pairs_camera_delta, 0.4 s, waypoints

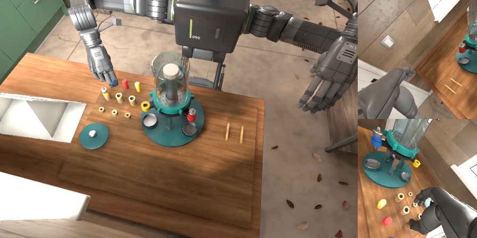R -267 -164 765, -3 45 89, 38 83 -41, 42, tips 15 18 124, 24 76 126, 6 75 125, -10 41 66, -21 39 60. L 351 -85 522, -1 45 89, 49 -78 40, 96, tips 15 22 118, 21 -116 118, 4 -116 119, -12 -117 115, -28 -113 96. Base. Camera 755, 1 -45 -89

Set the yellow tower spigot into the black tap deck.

R: position x=-53 y=+17 z=+17 rotation rx=+0.1 ry=+5.9 rz=+9.8 grip=+1 thumb thumb_x=+0 thumb_y=+1 thumb_z=+0 index index_x=+0 index_y=-1 index_z=+0 ring ring_x=+0 ring_y=+0 ring_z=+0 little little_x=+0 little_y=+0 little_z=+0 | L: position x=+0 y=+0 z=+0 rotation rx=-0.1 ry=-0.1 rz=+0.0 thumb thumb_x=+0 thumb_y=+0 thumb_z=+0 middle middle_x=+0 middle_y=+0 middle_z=+0 ring ring_x=+0 ring_y=+1 ring_z=+1 little little_x=+0 little_y=+0 little_z=+0
